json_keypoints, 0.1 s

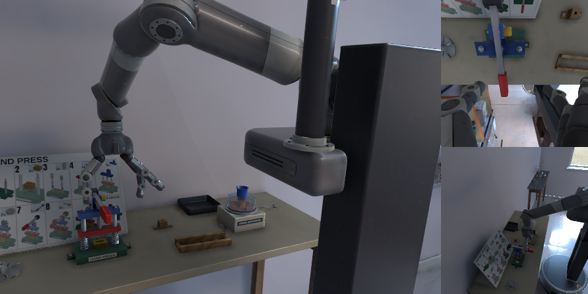R 426 421 213, -10 -1 -99, -1 -100 1, 120, tips 0 -73 176, 30 125 157, 0 71 178, -30 125 157. Base. Camera -539 572 558, 88 -44 -20, -43 -90 5
{"arm": {"points": [438.0, 422.9, 332.0, 426.3, 491.3, 211.6, 425.4, 351.2, 213.6], "thumb": [0.0, -72.7, 176.4], "index": [30.3, 124.7, 156.9], "middle": [0.0, 70.6, 178.2], "ring": [-30.3, 124.9, 156.7]}, "base": [0.0, 0.0, 0.000]}

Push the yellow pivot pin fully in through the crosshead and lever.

{"arm": {"points": [443.6, 427.4, 363.7, 431.6, 495.4, 243.3, 430.9, 355.7, 245.5], "thumb": [0.0, -73.1, 176.4], "index": [30.3, 125.5, 156.6], "middle": [0.0, 70.6, 177.6], "ring": [-30.3, 124.1, 157.4]}}
